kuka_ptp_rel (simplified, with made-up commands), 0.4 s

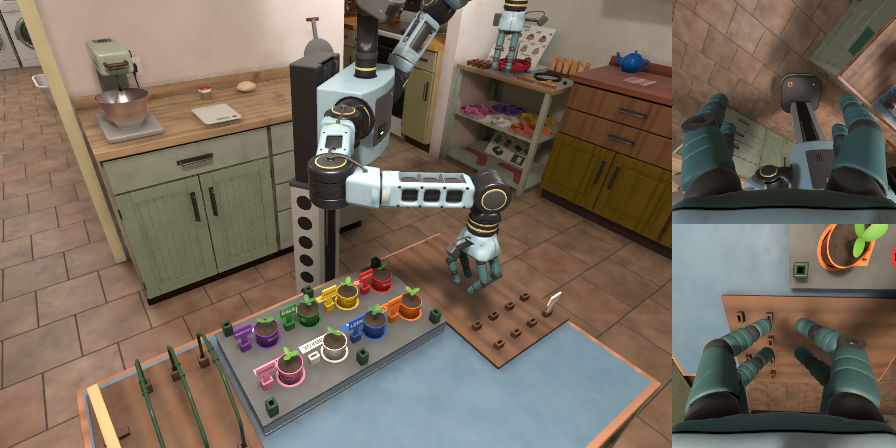R joints 88 80 -87 97 -92 90 52, 453 -445 142, 3 -2 -100, -82 56 -4, 24, tips 19 -20 131, 19 20 131, -19 20 131, -19 -20 131. L joints 158 30 -127 81 -37 106 -51, 415 185 464, 0 0 -100, 0 -100 0, 112, tips 19 66 131, 19 -66 131, -19 -66 131, -19 66 131. Torso joints 688. Base. Camera 422 -1180 753, -30 77 -57, 93 37 1

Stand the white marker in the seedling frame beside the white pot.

R: PTP_REL {A1 1.91, A2 -19.35, A3 -2.94, A4 -20.07, A5 0.27, A6 -1.44, A7 -0.08}
R: GRIP(24.2)
L: PTP_REL {A1 0.22, A2 -0.05, A3 -0.23, A4 0.13, A5 0.17, A6 -0.11, A7 -0.05}
